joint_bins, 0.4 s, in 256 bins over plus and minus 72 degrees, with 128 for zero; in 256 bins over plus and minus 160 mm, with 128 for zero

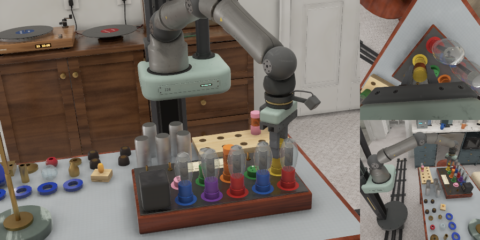R joints -11 64 11 49 -10 68 -26, 720 182 110, 0 0 -100, 71 -70 0, 30. Torso joints 509. Base. Camera 1767 -186 675, -91 11 -39, 15 99 -7

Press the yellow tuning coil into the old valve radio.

128 128 128 128 128 128 129 95 129 128 128 128
